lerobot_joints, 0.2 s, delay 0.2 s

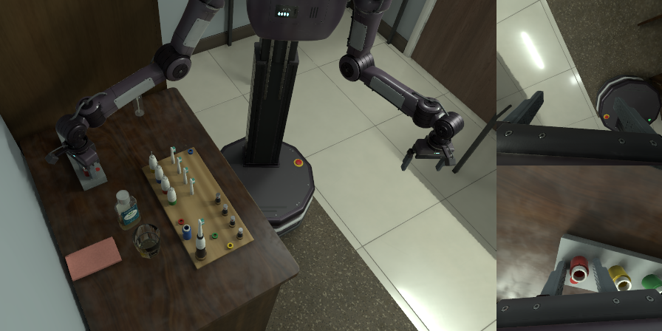R joints 15 24 53 52 -14 -80 -3, 359 -647 48, 0 1 -100, -65 -76 0, 40. L joints 0 0 37 96 1 -97 -38, 376 456 106, 0 0 -100, 0 -100 0, 110. Torso joints 842. Base. Camera 1217 -239 1256, -59 8 -80, 4 100 7
{"right_j1.pos": 15.0, "right_j2.pos": 24.3, "right_j3.pos": 52.8, "right_j4.pos": 52.2, "right_j5.pos": -13.8, "right_j6.pos": -80.2, "right_j7.pos": -2.5, "right_grip.pos": 37, "left_j1.pos": 0.3, "left_j2.pos": 0.3, "left_j3.pos": 37.2, "left_j4.pos": 96.4, "left_j5.pos": 1.0, "left_j6.pos": -96.8, "left_j7.pos": -38.2, "left_grip.pos": 100, "t1.pos": 841.9, "forward.pos": 0.0, "left.pos": 0.0, "turn_left.pos": 0.0}

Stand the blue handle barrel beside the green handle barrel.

{"right_j1.pos": 13.3, "right_j2.pos": 22.3, "right_j3.pos": 54.3, "right_j4.pos": 56.8, "right_j5.pos": -14.8, "right_j6.pos": -82.4, "right_j7.pos": -2.7, "right_grip.pos": 37, "left_j1.pos": 0.3, "left_j2.pos": 0.3, "left_j3.pos": 37.3, "left_j4.pos": 96.4, "left_j5.pos": 0.9, "left_j6.pos": -96.8, "left_j7.pos": -38.2, "left_grip.pos": 100, "t1.pos": 841.9, "forward.pos": 0.0, "left.pos": 0.0, "turn_left.pos": 0.0}
